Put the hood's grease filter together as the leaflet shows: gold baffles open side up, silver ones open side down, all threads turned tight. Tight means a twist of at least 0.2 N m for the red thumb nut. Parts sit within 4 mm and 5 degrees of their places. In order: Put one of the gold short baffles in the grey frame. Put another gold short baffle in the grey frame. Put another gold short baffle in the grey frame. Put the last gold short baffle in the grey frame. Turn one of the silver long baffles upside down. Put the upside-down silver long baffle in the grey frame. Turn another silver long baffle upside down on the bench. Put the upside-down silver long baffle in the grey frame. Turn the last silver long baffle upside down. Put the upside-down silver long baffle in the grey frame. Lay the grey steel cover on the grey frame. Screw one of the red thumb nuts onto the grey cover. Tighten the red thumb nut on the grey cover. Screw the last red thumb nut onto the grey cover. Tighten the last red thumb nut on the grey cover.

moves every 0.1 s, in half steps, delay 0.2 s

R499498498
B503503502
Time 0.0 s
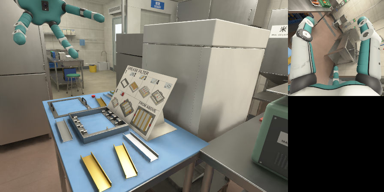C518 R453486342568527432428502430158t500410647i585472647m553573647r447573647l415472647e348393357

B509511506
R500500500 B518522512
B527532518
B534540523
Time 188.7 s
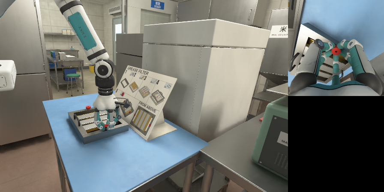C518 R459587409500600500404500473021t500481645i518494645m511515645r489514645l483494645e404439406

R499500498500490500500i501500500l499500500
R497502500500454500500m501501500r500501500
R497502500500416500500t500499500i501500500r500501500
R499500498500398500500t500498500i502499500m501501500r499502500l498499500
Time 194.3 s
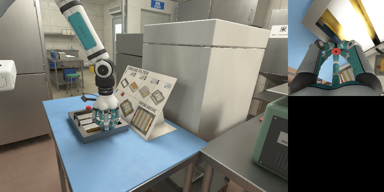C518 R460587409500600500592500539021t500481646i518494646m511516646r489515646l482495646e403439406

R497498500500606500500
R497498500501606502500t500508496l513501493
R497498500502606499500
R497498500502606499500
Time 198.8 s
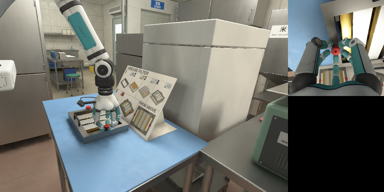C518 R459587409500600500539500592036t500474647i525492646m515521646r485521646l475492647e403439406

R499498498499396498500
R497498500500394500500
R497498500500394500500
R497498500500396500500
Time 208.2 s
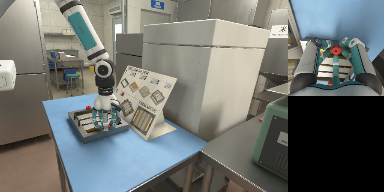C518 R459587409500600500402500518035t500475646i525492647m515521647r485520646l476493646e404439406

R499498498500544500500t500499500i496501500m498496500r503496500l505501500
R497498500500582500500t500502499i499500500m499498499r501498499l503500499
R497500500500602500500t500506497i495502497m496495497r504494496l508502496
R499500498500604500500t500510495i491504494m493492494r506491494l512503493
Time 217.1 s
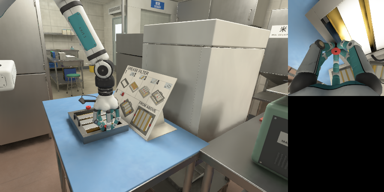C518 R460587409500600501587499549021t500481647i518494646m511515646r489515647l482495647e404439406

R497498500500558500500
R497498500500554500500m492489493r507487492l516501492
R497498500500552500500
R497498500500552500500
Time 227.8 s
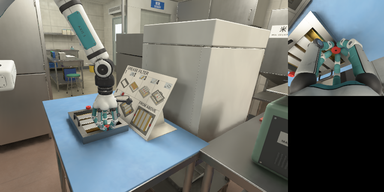C518 R459586408500600500419500441033t500475646i522491646m517517646r489522646l476495646e403438406

R500496500t500499500i502500500m500503500r497501500l499498500
R499488498t500495500i505499500m503505500r495504500l496497500
R497478500t500492500i508498500m505507500r494506500l492497500
R497470500t500490500i510497500m506509500r493508500l490497500
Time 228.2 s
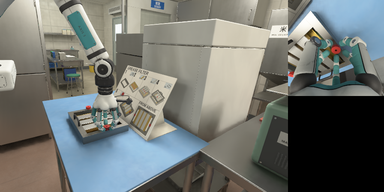C518 R459586408500600500419500441041t500471646i527491646m517522647r484523647l473492646e403438406

R497464500500500497500t500489500i511497500m506510500r493509500l489496500
R497456500500500487500t500489500i511497500m507510500r493510500l489496500
R494452500502500475500t500489500i511497500m507510500r493510500l489496500
R494446500502500465500
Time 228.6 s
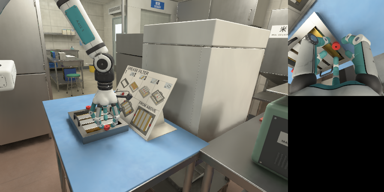C518 R459579408502600500419502441065t500459646i539487646m524533647r476532647l462488646e397432405

R493444498501500457500
R494444500501500455500
R494444500502500453500
R494444500502500456500
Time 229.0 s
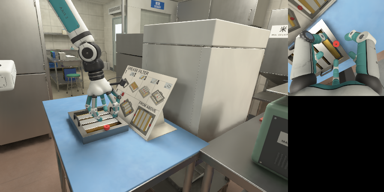C518 R459569408525597501422521441084t500450647i547485646m529540647r471540647l453485646e386424405

R495448497502500462500
R496460498501500470500
R499472498502500480500
R500486500
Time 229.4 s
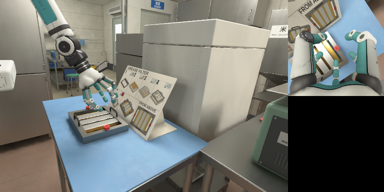C518 R459557408554584502432545442085t500450646i548485646m530541647r470541647l453484646e372418404

R500496500500500497500
hold
R499498498
hold
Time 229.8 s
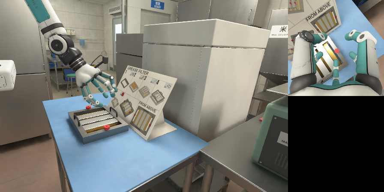C518 R459553409562579503437552442085t500450646i548485646m530541647r470541647l453484646e369416404

hold
R499500498
hold
hold
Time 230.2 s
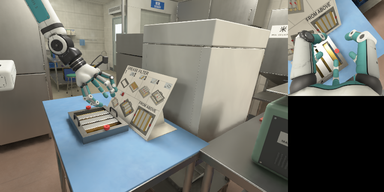C518 R459553409562579503437552442085t500450646i548485646m530541647r470541647l453484646e369416404

hold
hold
hold
hold
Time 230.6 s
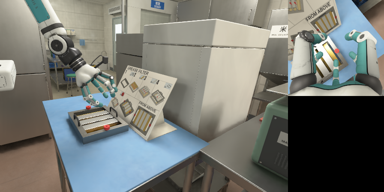C518 R459553409562579503437552442085t500450646i548485646m530541647r470541647l453484646e369416404

hold
hold
hold
hold
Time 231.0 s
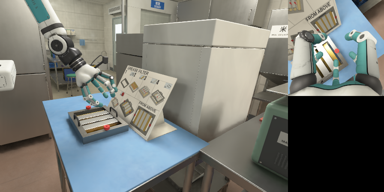C518 R459553409562579503437552442085t500450646i548485646m530541647r470541647l453484646e369416404

done
